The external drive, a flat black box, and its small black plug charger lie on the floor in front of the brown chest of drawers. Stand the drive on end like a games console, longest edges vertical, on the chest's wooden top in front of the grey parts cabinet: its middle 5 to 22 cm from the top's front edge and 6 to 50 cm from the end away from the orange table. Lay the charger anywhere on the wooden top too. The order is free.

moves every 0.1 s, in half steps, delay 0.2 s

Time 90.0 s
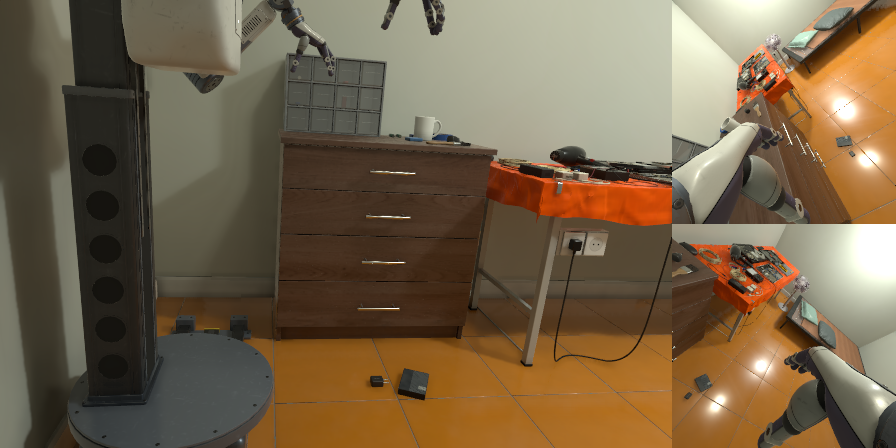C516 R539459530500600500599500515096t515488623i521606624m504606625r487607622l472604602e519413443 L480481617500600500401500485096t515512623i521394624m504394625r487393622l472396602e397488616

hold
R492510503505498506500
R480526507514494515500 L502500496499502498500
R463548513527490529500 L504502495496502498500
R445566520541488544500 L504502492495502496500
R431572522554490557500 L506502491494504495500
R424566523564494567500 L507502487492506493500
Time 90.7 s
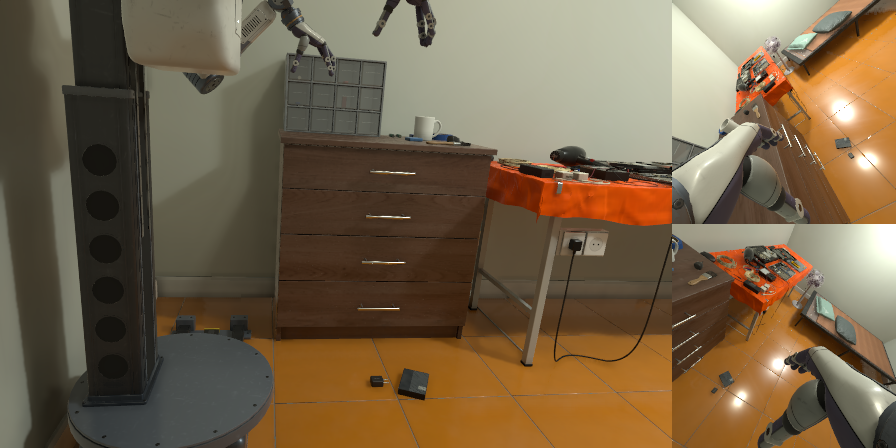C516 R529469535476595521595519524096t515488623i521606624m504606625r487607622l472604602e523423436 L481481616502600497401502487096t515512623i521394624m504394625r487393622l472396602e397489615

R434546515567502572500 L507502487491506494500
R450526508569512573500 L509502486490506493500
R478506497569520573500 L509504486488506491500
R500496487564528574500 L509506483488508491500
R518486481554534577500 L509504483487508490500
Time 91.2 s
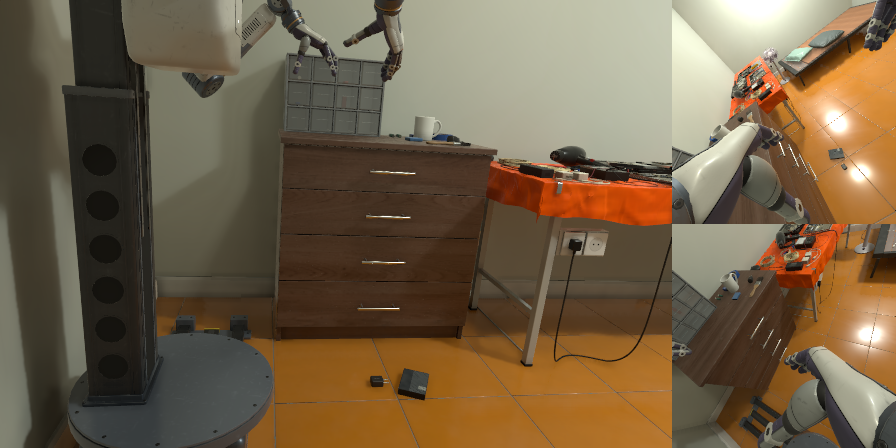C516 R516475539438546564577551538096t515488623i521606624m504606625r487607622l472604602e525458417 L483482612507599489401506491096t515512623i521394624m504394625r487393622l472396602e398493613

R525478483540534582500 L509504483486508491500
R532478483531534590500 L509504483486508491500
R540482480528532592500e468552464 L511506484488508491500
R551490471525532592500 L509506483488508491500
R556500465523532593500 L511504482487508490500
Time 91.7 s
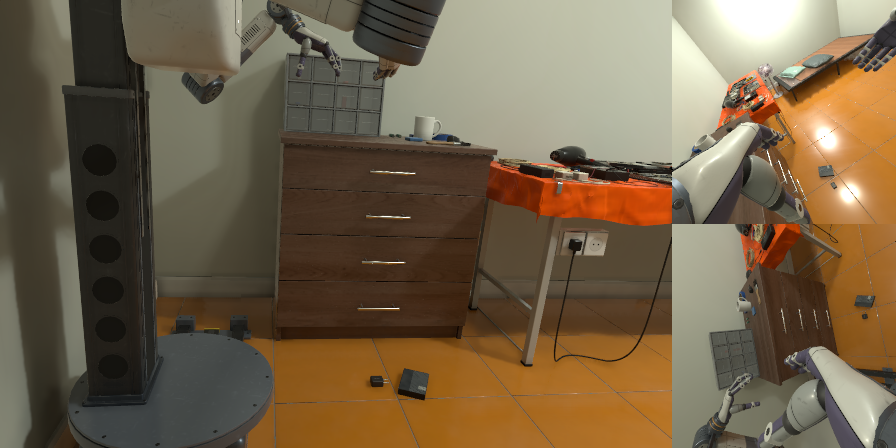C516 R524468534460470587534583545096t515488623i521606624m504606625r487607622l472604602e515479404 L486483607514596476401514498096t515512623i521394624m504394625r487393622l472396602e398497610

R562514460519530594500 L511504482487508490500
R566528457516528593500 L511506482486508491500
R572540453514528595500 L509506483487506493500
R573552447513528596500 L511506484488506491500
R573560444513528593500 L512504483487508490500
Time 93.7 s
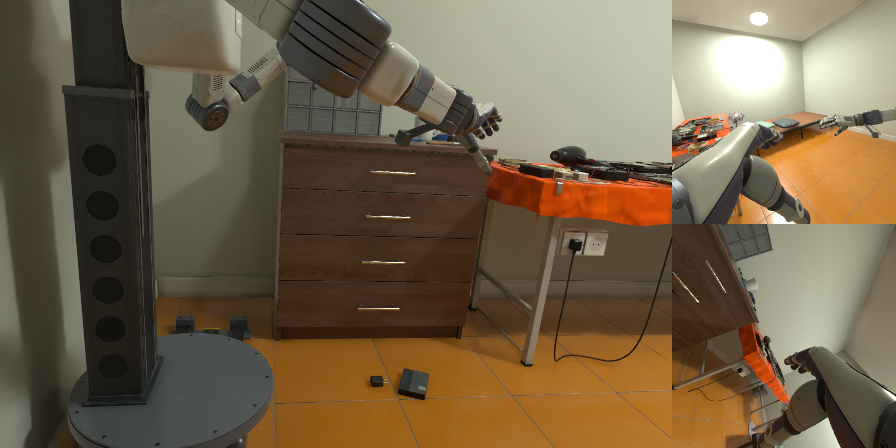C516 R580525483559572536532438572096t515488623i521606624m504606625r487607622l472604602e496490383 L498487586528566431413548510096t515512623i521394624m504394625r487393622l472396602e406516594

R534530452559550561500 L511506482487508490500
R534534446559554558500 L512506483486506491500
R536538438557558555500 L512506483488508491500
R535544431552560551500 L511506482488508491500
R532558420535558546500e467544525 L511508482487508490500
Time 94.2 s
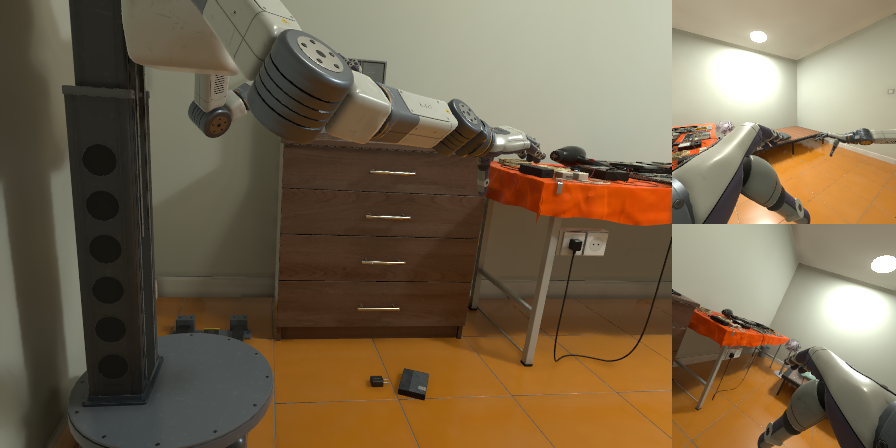C516 R587533471540575552582445516096t515488623i521606624m504606625r487607622l472604602e486504387 L501488582528557423417555510096t515512623i521394624m504394625r487393622l472396602e410520589

R526576412512552542500 L513506480486508491500
R518586405494546535500 L513506480487508493500
R507592404488544534500 L511506482488508491500
R499590400485544534500 L511506484488508491500
R492586400484544535500e501506512 L511506484488506491500
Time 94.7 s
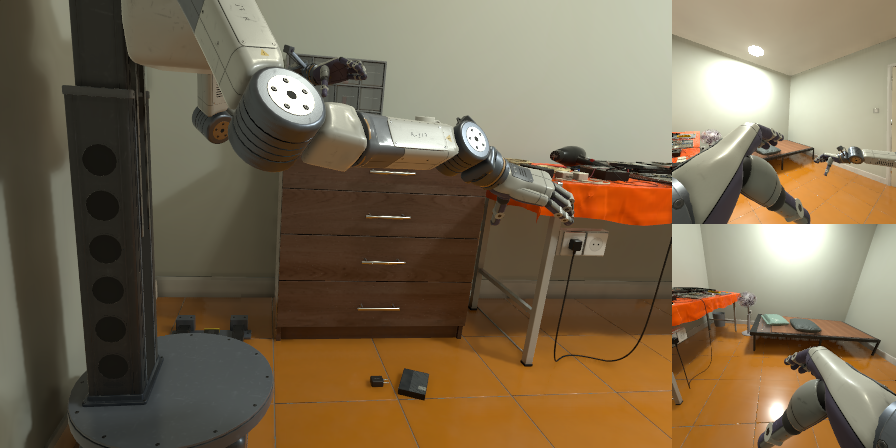C516 R592555445534584542592479466096t515488623i521606624m504606625r487607622l472604602e481512392 L504490576526545414423563509096t515512623i521394624m504394625r487393622l472396602e414524583

R484582399484544535500 L509506486490506493500
R477576397481544535500 L509504486491506494500
R467572397480544533500 L509504488492504493500
R461564399477544533500 L507504490494504495500
R457554407479542531500 L506504491495504496500
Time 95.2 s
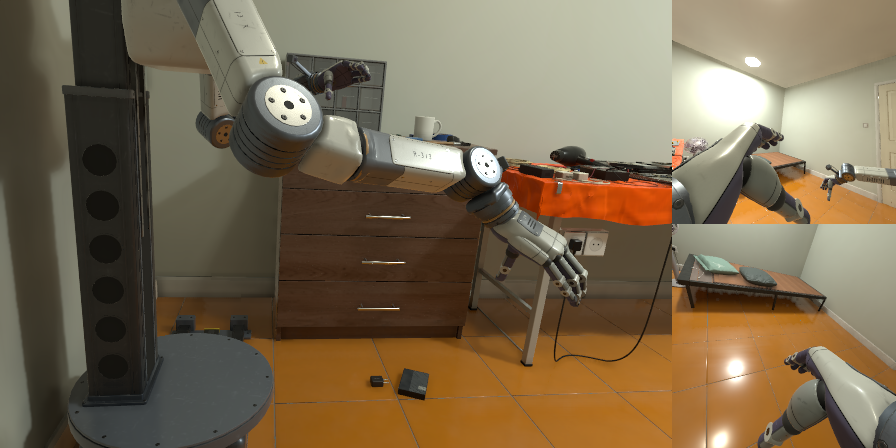C516 R585576418518597518575498434096t515488623i521606624m504606625r487607622l472604602e481513396 L506490572525535410427568507096t515512623i521394624m504394625r487393622l472396602e418527579

R459540420481536527500 L505502494495504496500
R466528438483528521500 L504502495495502496500
R475520454487520515500 L504502495496502498500
R485512474492512509500e510494503
R494504489
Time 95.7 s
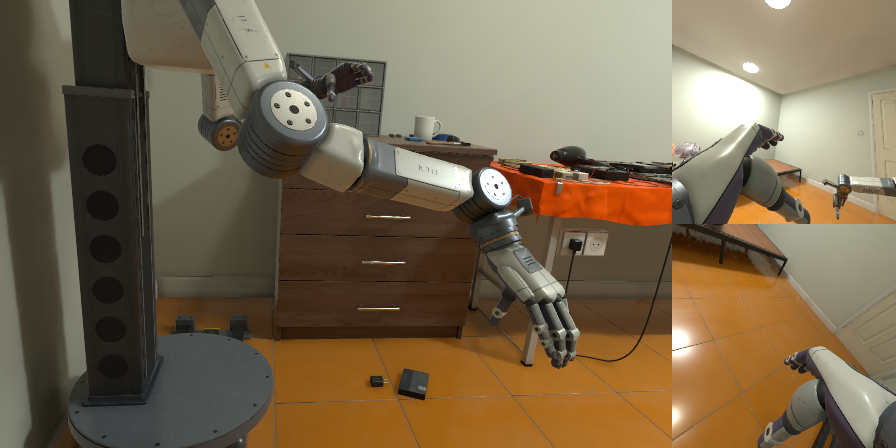C516 R576584401502600502556500417096t515488623i521606624m504606625r487607622l472604602e483514398 L507491571523531408429570506096t515512623i521394624m504394625r487393622l472396602e420528576

R498500497
hold
hold
B500501501
B500505507
B500513519
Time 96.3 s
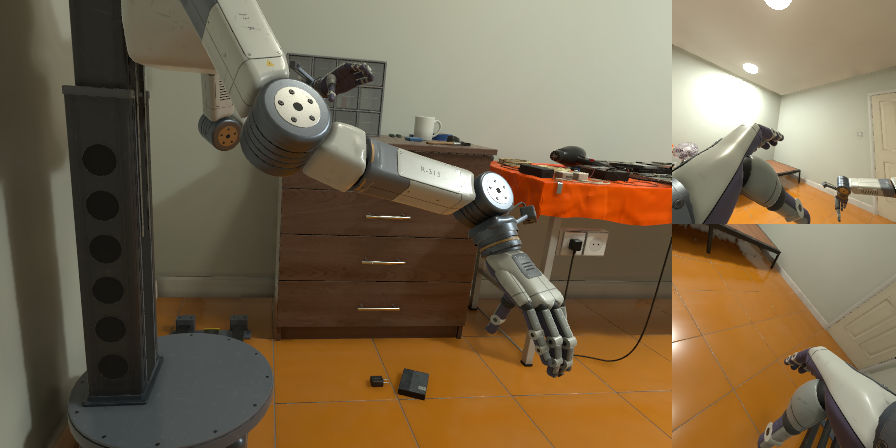C516 R575585400500600500555500416096t515488623i521606624m504606625r487607622l472604602e483513398 L507491571523531408429570506096t515512623i521394624m504394625r487393622l472396602e420528576

L500500503499500498500 B500523532
B501532544
B503540554
B505547563
L500502503 B507552569
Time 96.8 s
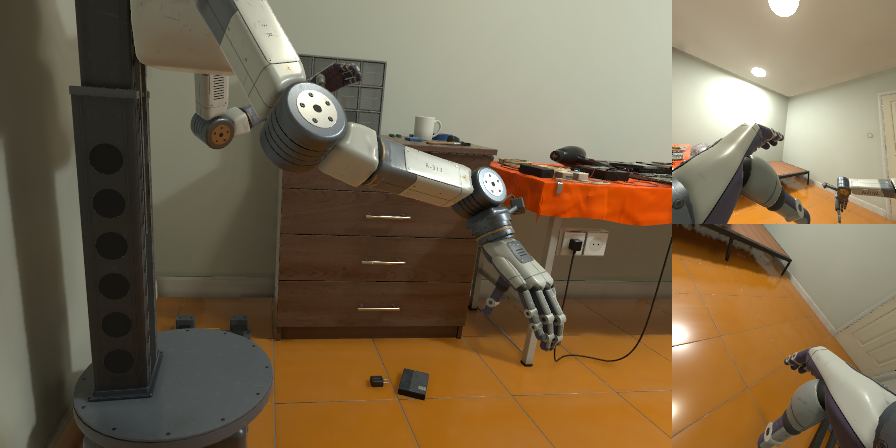C516 R582585428500600501563500423096t515488623i521606624m504606625r487607622l472604602e493513421 L496491591533531411429571498096t515512623i521394624m504394625r487393622l472396602e406528589

B510555574
B514556576
B517555577
B520553575
R500500500 B522548571
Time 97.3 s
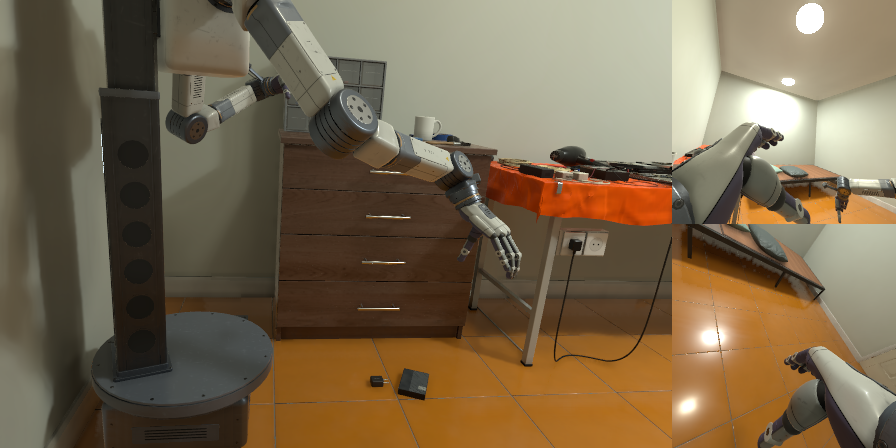C516 R590585505500600500582500442096t515488623i521606624m504606625r487607622l472604602e507513475 L464491638556531423432571479096t515512623i521394624m504394625r487393622l472396602e378528613

B522542564
R500500497500500500500 B520536557
R500500497 B518529547
B515521536
B510513523
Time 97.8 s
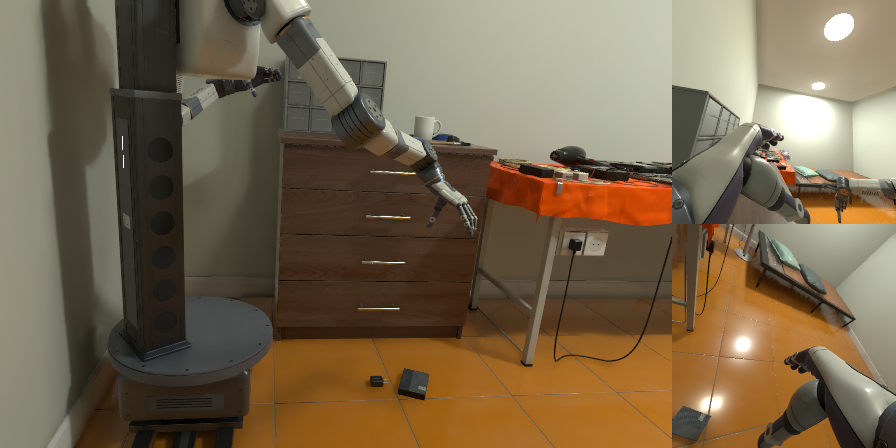C516 R587585575500600500593500464096t515488623i521606624m504606625r487607622l472604602e514513524 L432491674573531438439571463096t515512623i521394624m504394625r487393622l472396602e357528628

B504505510
hold
hold
hold
hold
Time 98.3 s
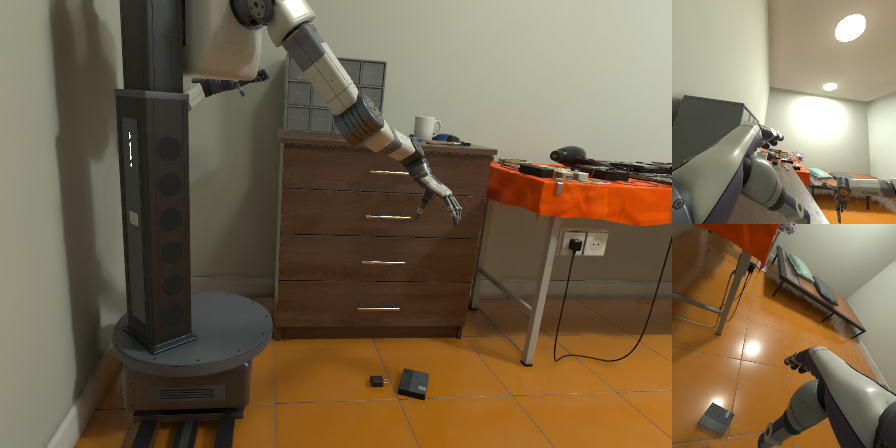C516 R585585591500600500595500469096t515488623i521606624m504606625r487607622l472604602e515513532 L424491681576531443442571460096t515512623i521394624m504394625r487393622l472396602e353528630

hold
hold
hold
Ri500501500
Rt500495498i500507497m500503498r500501499
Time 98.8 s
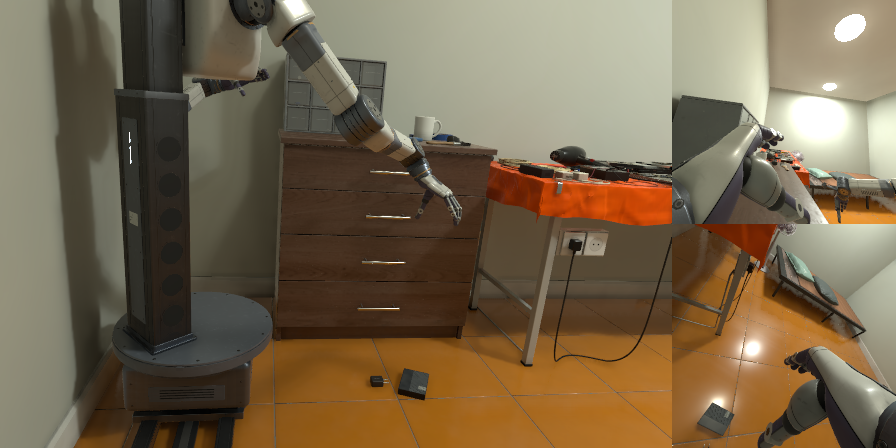C516 R585585591500600500595500469096t515488623i521606624m504606625r487607622l472604602e515513532 L425491681576531443442571460096t515512623i521394624m504394625r487393622l472396602e353528630

Rt498487494i500516491m500511494r500507496l500503498
Rt499481489i500520487m500518488r500514492l499509493
Rt502481486i500518486m500519486r500515490l498517486
Rt500488489i500511490r500515488l498517484
Rt500495494i500505494m500507494
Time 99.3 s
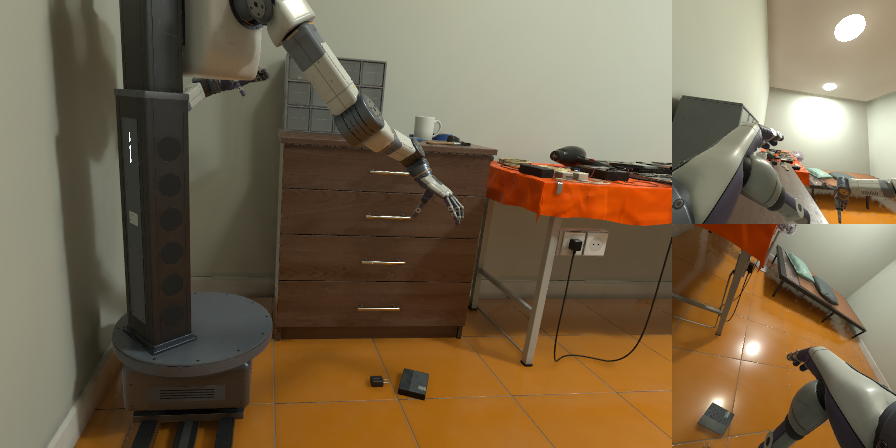C516 R585585591500600500595500469096t514472615i521622615m504621616r487617616l472609599e515513532 L424491681576531443442571460096t515512623i521394624m504394625r487393622l472396602e353528630

Rr500507494
Rm500501499l499504496
R500502500 L500502500
R500506500e500506500 L500506500e500506500
R500516500e500516500 L500516500e500516500
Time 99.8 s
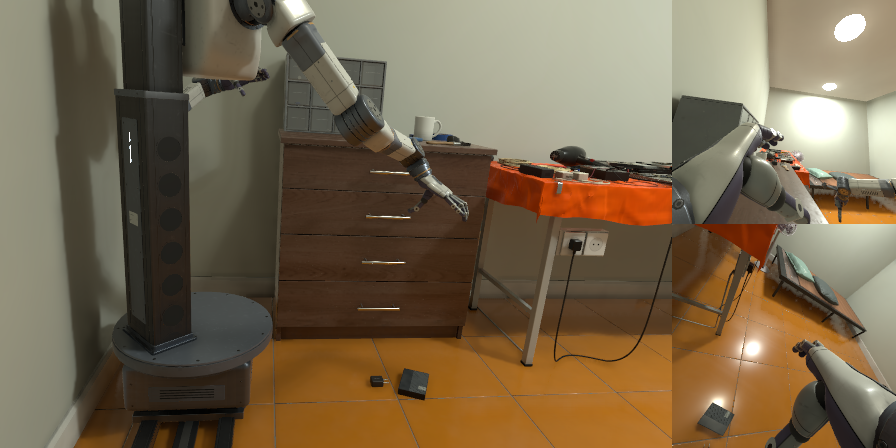C516 R585585591500600500595500469096t515464607i521630607m504631608r487631604l470624584e515513532 L424491681576531443442571460096t515512623i521394624m504394625r487393622l472396602e353528630

R500526500e500526500 L500526500e500528500
R500534500e500536500 L500534500e500536500
R500542500e500542500 L500542500e500542500
R500550500e500546503 L500550500e500546497
R500556500e498546504 L500556500e502546496
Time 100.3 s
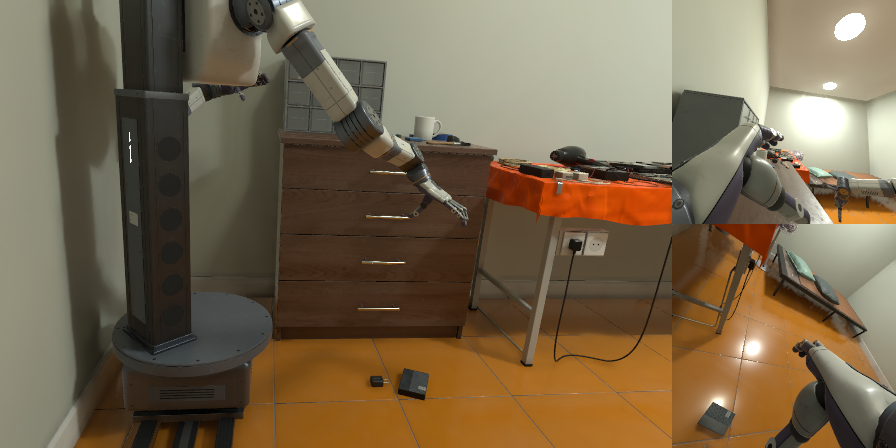C516 R585591591500600500595500469096t515464607i521630607m504631608r487631604l469625583e515520532 L424497681576531443442571460096t515512623i521394624m504394625r487393622l472396602e353535630

R500550500e498544504 L500550500e500544497
R500544500e498544501 L500544500e500542500
R500542500e500542500 L500542500e498542501
R498544501e500544500 L500544500e500544500
R500542500e502544499 L500542500e500544500
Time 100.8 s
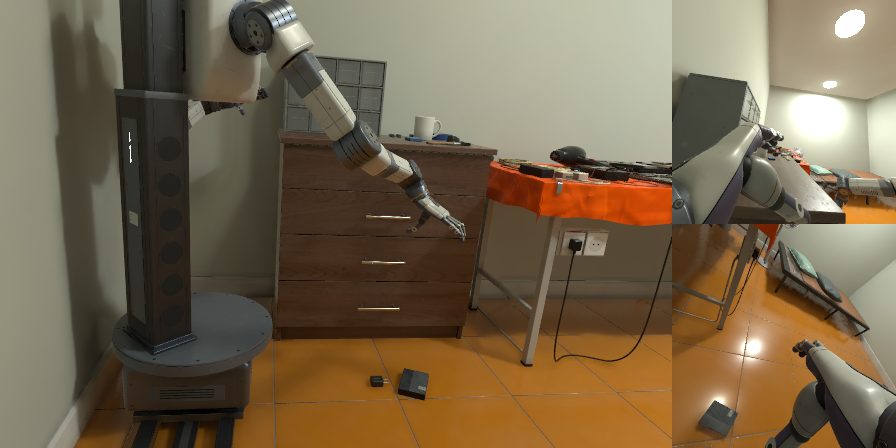C516 R585604591500600500595500469096t515464607i521630607m504631608r487631604l469625583e514532533 L424510681576531443442571460096t515512623i521394624m504394625r487393622l472396602e354546629

R501542502e500544500 L500542500e500544500
R500542500e500544500 L500542500e498544501
R500544500e500544500 L500544500e500544500
R500542500e500542500 L500542500e500544500
R500542500e500542500 L500542500e501542502
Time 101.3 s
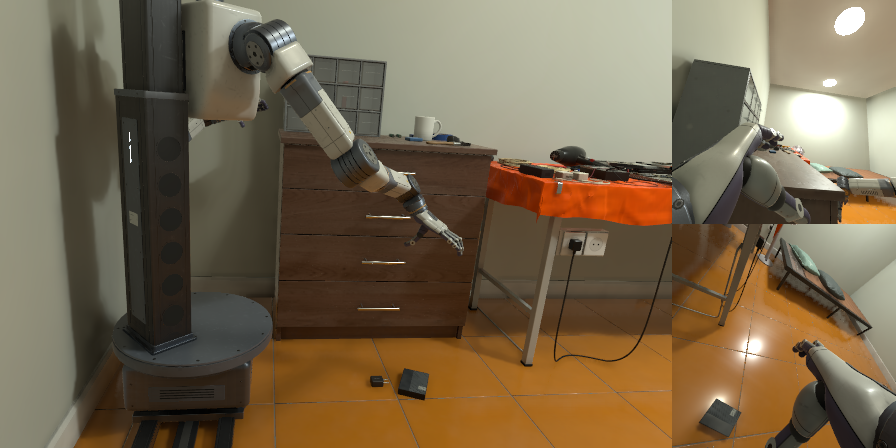C516 R585615591500600500595500470096t515464607i521630607m504631608r487631604l469625583e514543533 L424521681576531443442571460096t515512623i521394624m504394625r487393622l472396602e353558629

R500544500e500544500 L500544500e500542500
R500542500e500544500 L500542500e500544500
R500544500e500544500 L500544500e500544500
R500544500e500544500 L500544500e500544500
R500544500e500544500 L500546500e500544500
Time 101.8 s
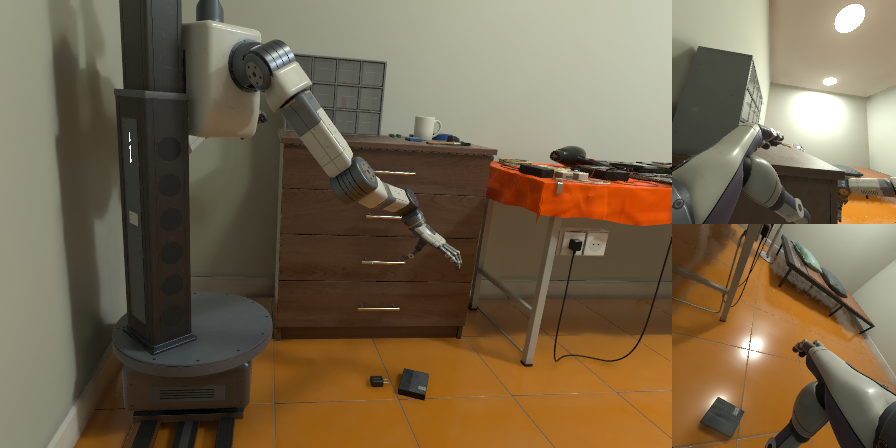C516 R585627591500600500595500469096t515464607i521630607m504631608r487631604l469625583e514554533 L424533681576531443442571460096t515512623i521394624m504394625r487393622l472396602e354569629

R500544500e500544500 L500544500e500544500
R500542500e502544499 L500542500e498544501
R500546500e500544500 L500544500e500544500
R500544500e500544500 L500544500e500544500
R500542500e500544500 L500542500e500544500
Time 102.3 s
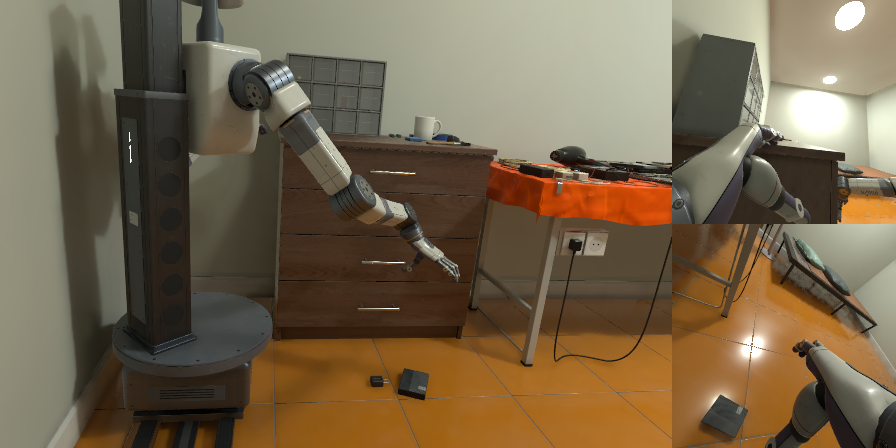C516 R585637591500600500595500469096t515464607i521630607m504631608r487631604l469625583e514565533 L424543681576531443442571460096t515512623i521394624m504394625r487393622l472396602e353580629

R500542500e500544500 L500542500e500544500
R500540500e502542499 L500540500e500542503
R500534500e502542496 L500534500e498542504
R500524500e504534495 L500524500e499536506
R499516498e502520496 L500514500e500520503
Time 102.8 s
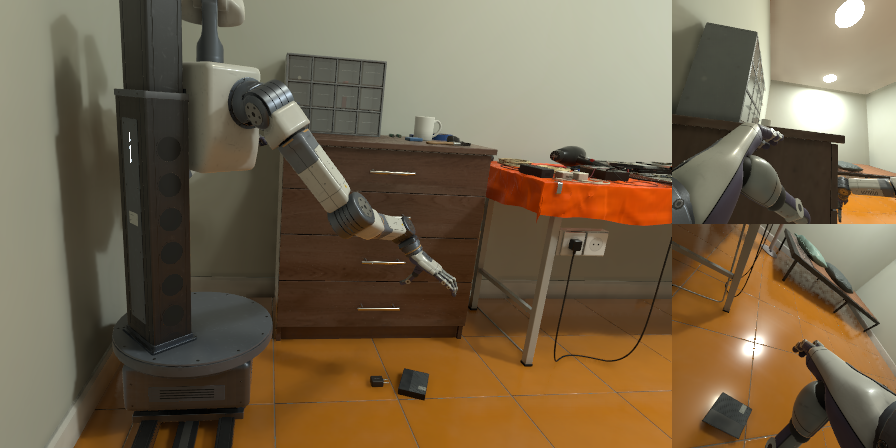C516 R585649591500600500595500470096t515464607i521630607m504631608r487631604l469625583e515576533 L424555681576531443442571460096t515512623i521394624m504394625r487393622l472396602e353591630

R500506500
L500502500
hold
hold
hold
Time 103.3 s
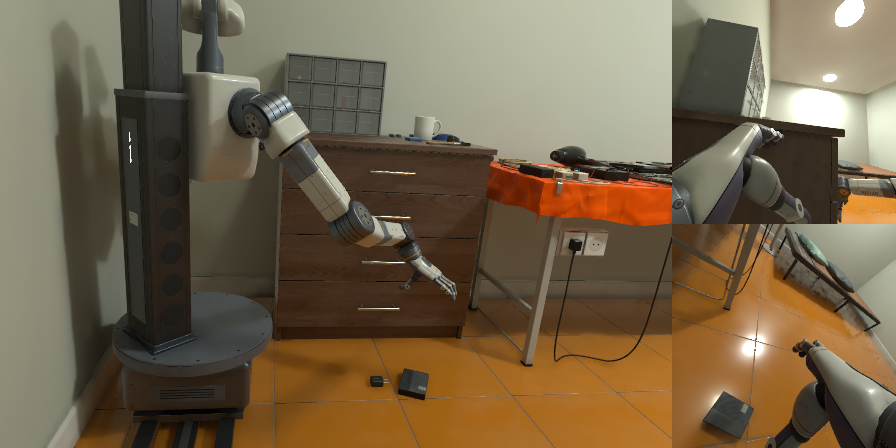C516 R585651591500600500595500469096t515464607i521630607m504631608r487631604l469625583e515579532 L424556681576531443442571460096t515512623i521394624m504394625r487393622l472396602e353593630

R500502500 L500502500
R500508500e500508500 L500508500e500508500
R500516500e500518500 L500516500e500516500
R500526500e500528500 L500526500e500528500
R500536500e500536500 L500534500e500536500
R500544500e500542500 L500544500e500542500
R500552500e498546501 L500552500e500546497
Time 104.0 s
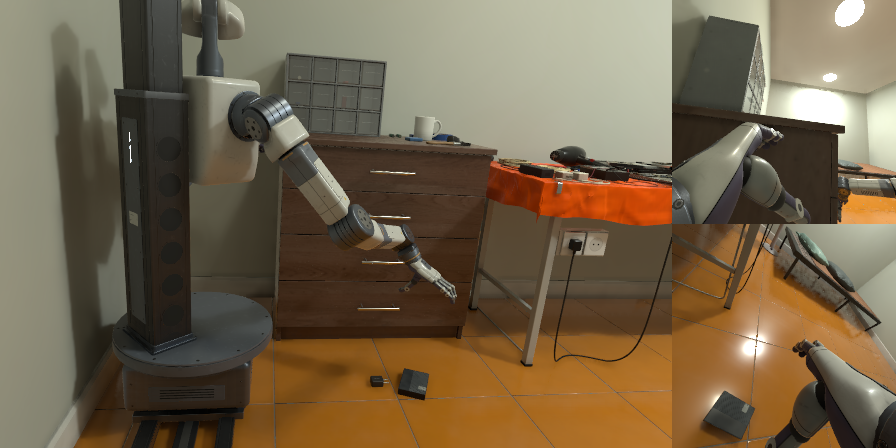C516 R585654591500600500595500469096t515464607i521630607m504631608r487631604l469625583e515584532 L424561681576531443442571460096t515512623i521394624m504394625r487393622l472396602e353598630

R500556500e498548504 L500556500e502546496
R500554500e498548504 L500554500e502546496
R500546500e498544501 L500548500e500544500
R500542500e500544500 L500544500e500542500
R500540500e500542497 L500540500e498542501
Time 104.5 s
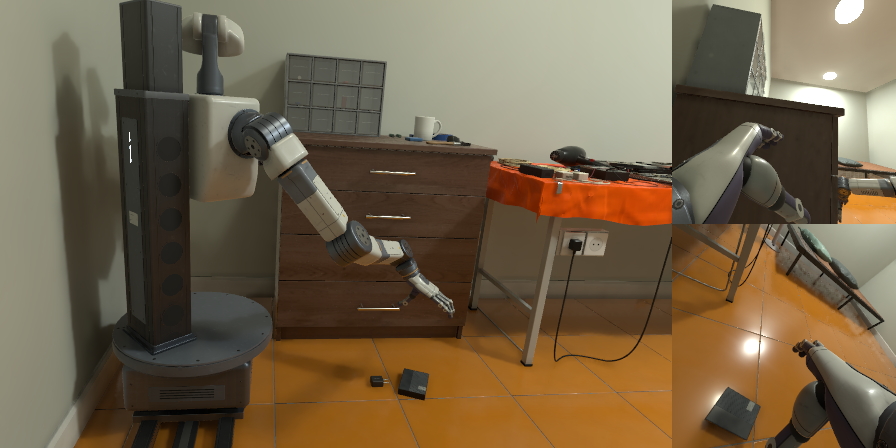C516 R585668591500600500595500469096t515464607i521630607m504631608r487631604l469625583e514596533 L424574681576531443442571460096t515512623i521394624m504394625r487393622l472396602e354610629

R500544500e500544500 L500542500e500544500
R500546500e500544500 L500546500e500544500
R500544500e500544500 L500544500e500544500
R500544500e500544500 L500544500e500544500
R500542500e500544500 L500542500e500544500
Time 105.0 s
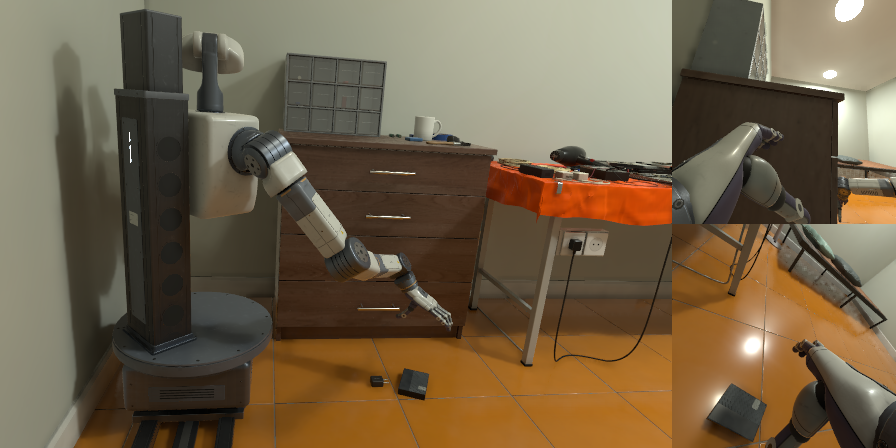C516 R585679591500600500595500469096t515464607i521630607m504631608r487631604l469625583e514607533 L424585681576531443442571460096t515512623i521394624m504394625r487393622l472396602e353621629

R500542500e500544500 L500542500e501544502
R500544500e500544500 L500544500e500544500
R500546500e500544500 L500546500e500544500
R500544500e500544500 L500544500e498544501
R500542500e500544500 L500542500e500544500
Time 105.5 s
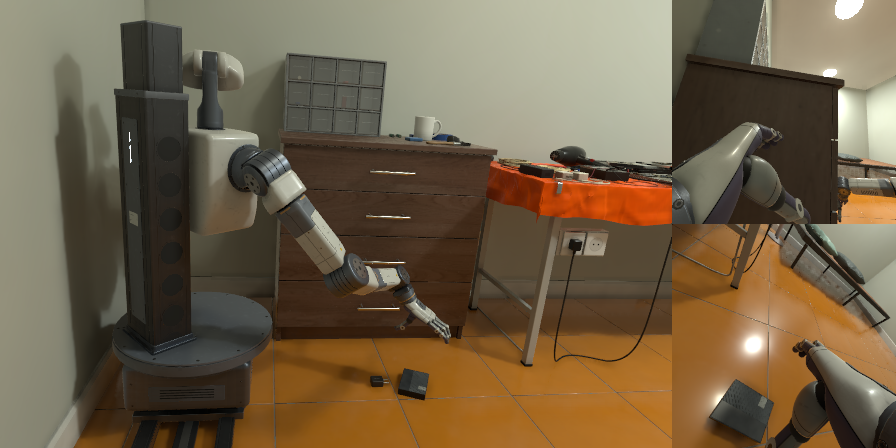C516 R585690591500600500595500469096t515464607i521630607m504631608r487631604l469625583e514618533 L424596681576531443442571460096t515512623i521394624m504394625r487393622l472396602e354633629

R500542500e500542500 L500542500e500542500
R500544500e500542500 L500542500e500542500
R500542500e500542500 L500542500e500542500
R500542500e500544500 L500542500e500542500
R500540500e500542500 L500542500e500542500
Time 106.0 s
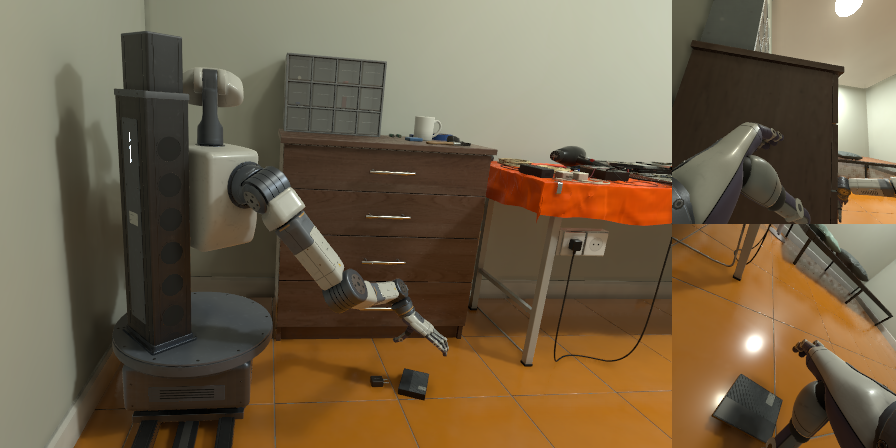C516 R585701591500600500595500469096t515464607i521630607m504631608r487631604l469625583e514629533 L424607681576531443442571460096t515512623i521394624m504394625r487393622l472396602e353644629

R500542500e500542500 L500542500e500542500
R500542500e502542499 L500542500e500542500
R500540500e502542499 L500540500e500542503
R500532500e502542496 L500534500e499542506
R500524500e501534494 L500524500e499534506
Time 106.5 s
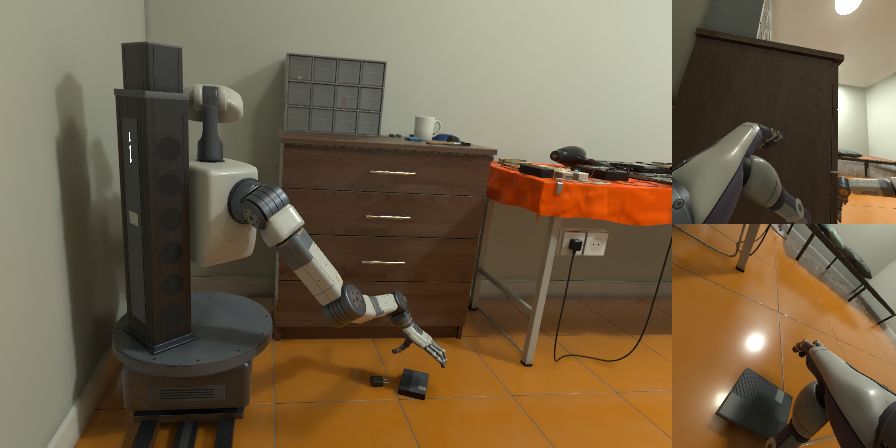C516 R585712591500600500595500469096t515464607i521630607m504631608r487631604l469625583e515640533 L424618681576531443442571460096t515512623i521394624m504394625r487393622l472396602e353655629

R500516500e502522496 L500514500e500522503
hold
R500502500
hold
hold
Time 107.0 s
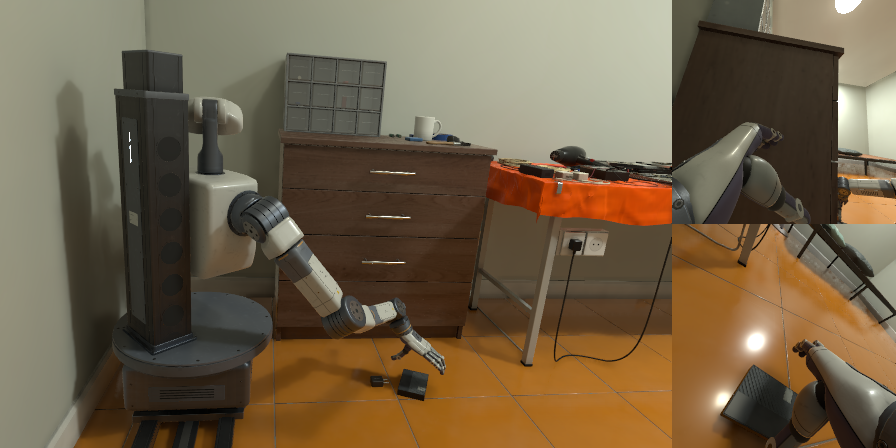C516 R585716591500600500595500469096t515464607i521630607m504631608r487631604l469625583e515645532 L424622681576531443442571460096t515512623i521394624m504394625r487393622l472396602e353659630

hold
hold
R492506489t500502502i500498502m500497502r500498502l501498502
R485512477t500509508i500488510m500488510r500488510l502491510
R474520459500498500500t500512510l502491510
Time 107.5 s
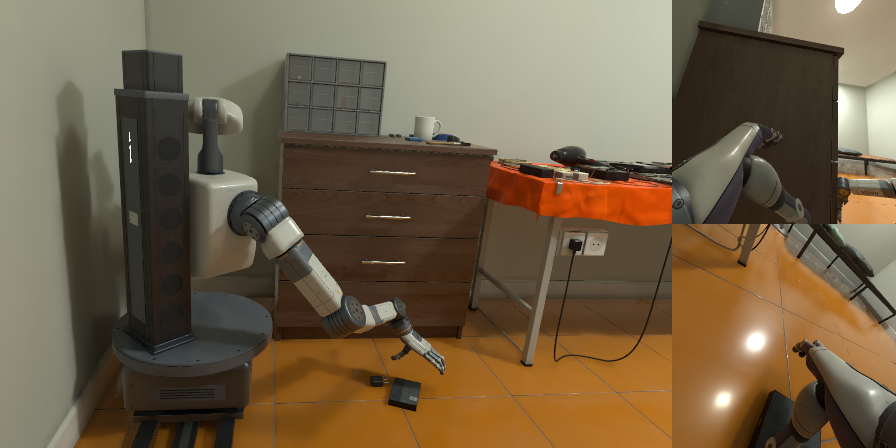C516 R584716591500600500595500469096t515464607i521630607m504630608r487631604l469625583e515645532 L424622681576531443442571460096t515512623i521394624m504394625r487393622l472396602e353659630

R466524453t500510507i500487509m500488509r500488509l502493508
R465526451t500507504i500494504m500495504r500495504
R469524456t500505502i500496503m500495503r500495503l500495504
R477524470500498500500t500504502
R485524481t500499500i500497501r500498501
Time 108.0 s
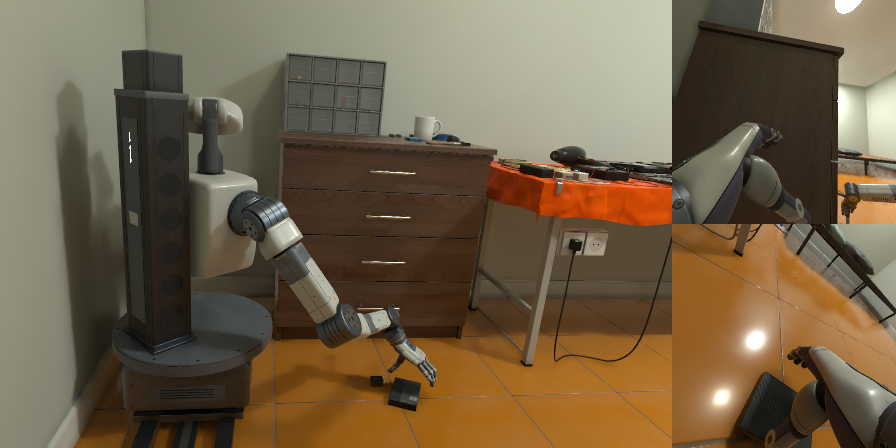C516 R577722581500600500596500470096t515478617i521615619m504616620r487616616l472613596e510647519 L424622681576531443442571460096t515512623i521394624m504394625r487393622l472396602e353659630

R494516492t500507502i500491503m500495501
Rt500498499i501500500m500500501
Rt500505502i500499501m500499501
Rt500498500i500504499m500502500
Rt500499500i500502499m500501499
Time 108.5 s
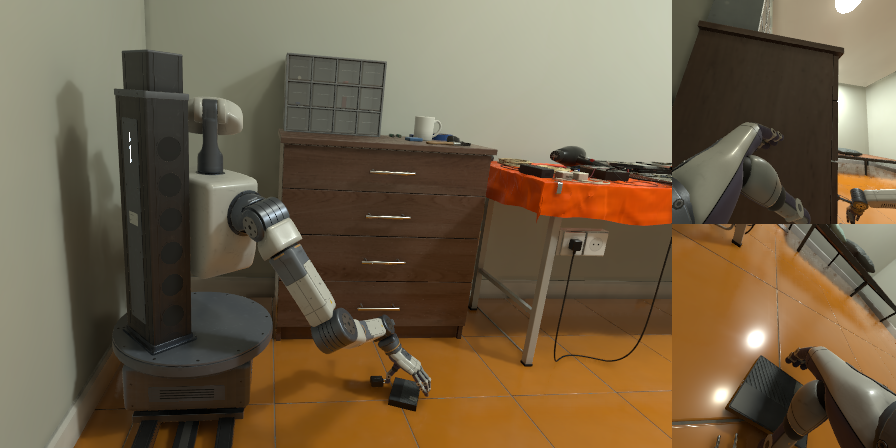C516 R574725577500600500596500471096t515483620i521610621m504612622r487614618l472608599e509647517 L424622681576531443442571460096t515512623i521394624m504394625r487393622l472396602e353659630

R501502502i500502499
R501508502
R500512500
R502512499500502500500
R502512499
R500512500
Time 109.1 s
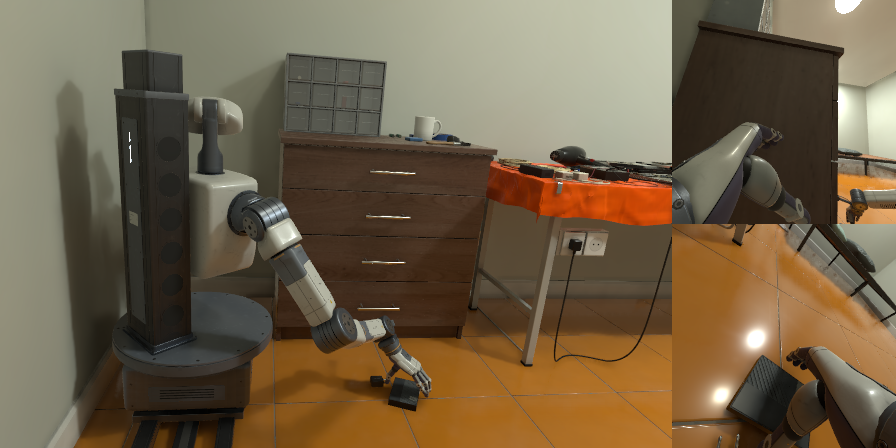C516 R575727577500600500596500471096t515481619i521613620m504613621r487614618l472608599e508648519 L424622681576531443442571460096t515512623i521394624m504394625r487393622l472396602e353659630

R500514500
R500512500
R500512500
R500512500
R500512500
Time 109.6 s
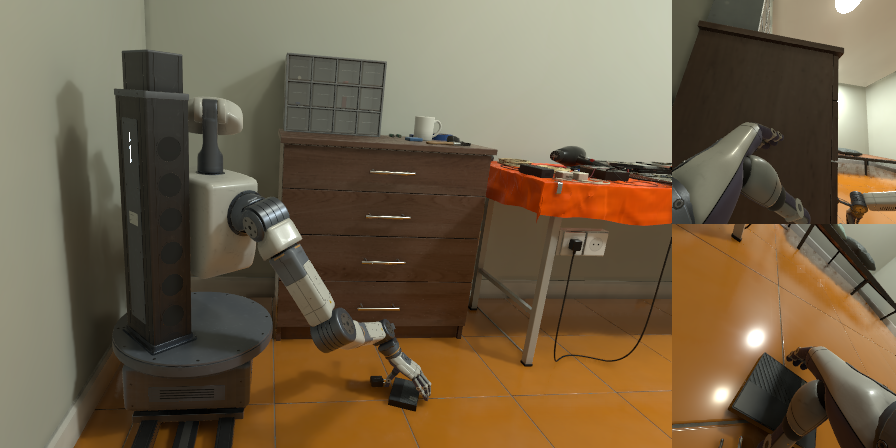C516 R575730577500600500596500470096t515481619i521613620m504613621r487614618l472608599e508649520 L424622681576531443442571460096t515512623i521394624m504394625r487393622l472396602e353659630

R500512500
R500512500
R500512500
R499500498
Rm501501501
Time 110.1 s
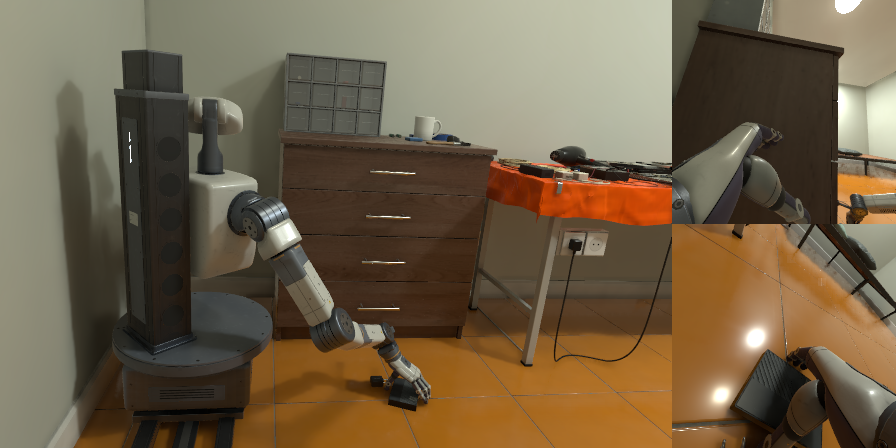C516 R575732577501600500595499470096t515481619i521613620m503613621r487614618l472608599e507649522 L424622681576531443442571460096t515512623i521394624m504394625r487393622l472396602e353659630

hold
hold
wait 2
R498494501t500509505i500491505m500490504r500491504l500489506
R498490501t500513505i500488505m500487504r500488504l500487507
R500490500t500512504i500486504m500488503r500489503l500490505
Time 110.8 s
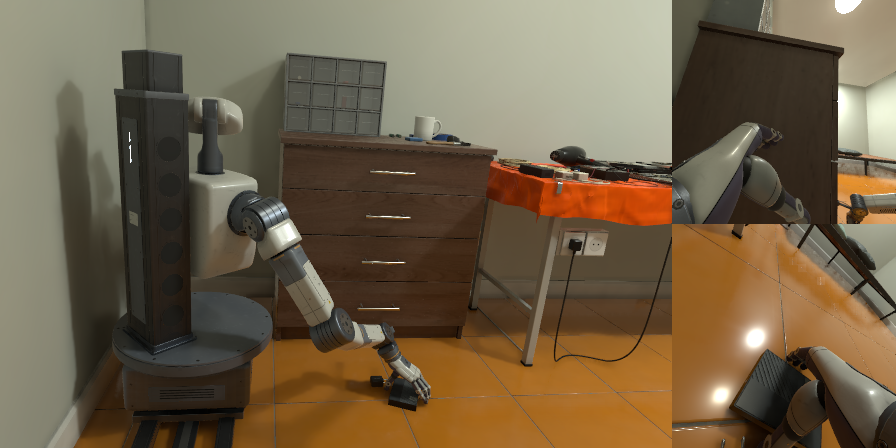C516 R575732577501600500595499470096t515481620i521612621m504613622r487613618l472608600e507649521 L424622681576531443442571460096t515512623i521394624m504394625r487393622l472396602e353659630

R502496499t500510502i500488501m500489501r500488501l500495502
Rt500495499i500504499m500488500r500488500l499496501
Rm500489499r500488500
Rt500504501i500500501m500502500r500499500l499506498
Rt500525504i499486503m500503500r500505500l500509497
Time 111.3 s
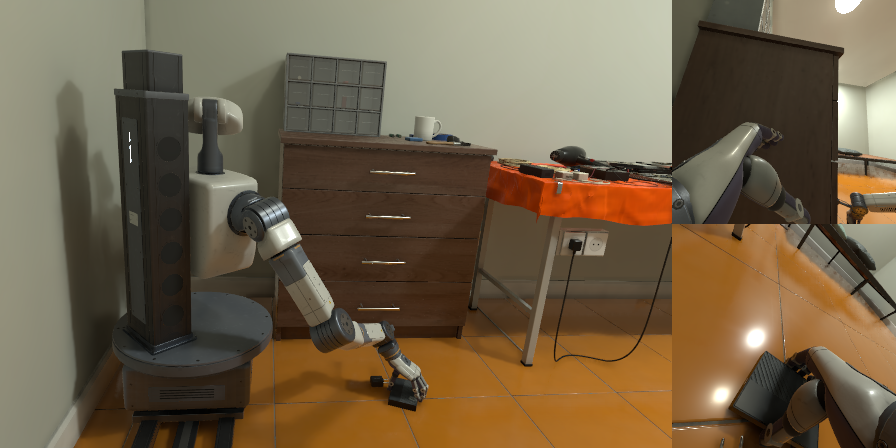C516 R575731577500600500596500470096t515486622i521603625m504592625r487592622l473588610e508649521 L424622681576531443442571460096t515512623i521394624m504394625r487393622l472396602e353659630

Rt500523504m500500501r500503500l500506498
Rt500522503i500486500m500490499r500495500l500498501
Rt500520503i500485500m500488499l500499501
Rt500522503m500488499r500493501l500499501
Rt500525503l500498501
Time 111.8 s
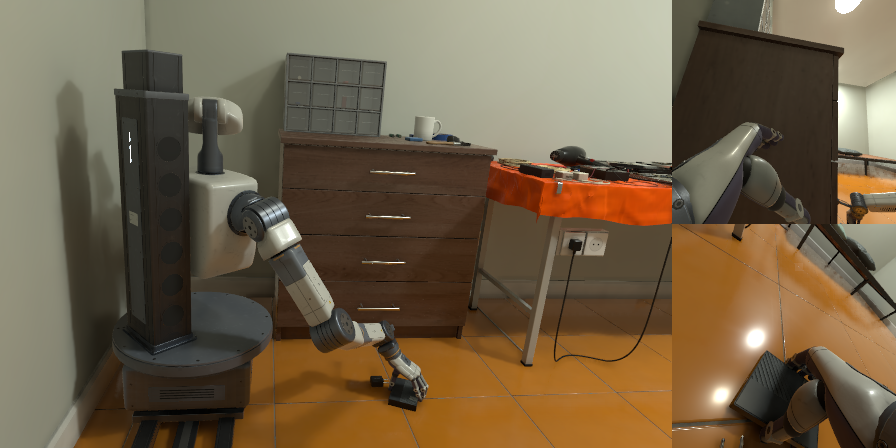C516 R575731577500600500596500470086t515493624i521594626m504594625r487594621l473593608e508649521 L424622681576531443442571460096t515512623i521394624m504394625r487393622l472396602e353659630

R500490500t500527504
R500474500t500529503i500487501r501495500
R501446502
R501420502t499531503i500486501l500499500
R500396503506498501500t499532503i500484501m501488500r500494500
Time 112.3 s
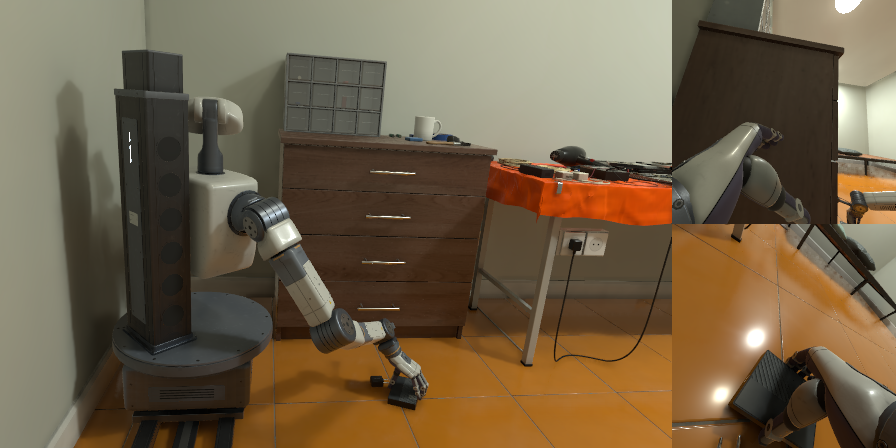C516 R575726577500600500596500470086t516493625i521595626m504594625r487594622l473591609e508648518 L425622681576531443441571460096t515512623i521394624m504394625r487393622l472396602e353659630

R496386505510496503500e522466450
R496382511514494502500t498534502i500483501m500487499l500501500e525462451
R494382515518492504500e523462455
R489386518524490505500t498536502i500481501m500486499r501493500e518464454
R489386521528488504500t499537502l500499500e516462455
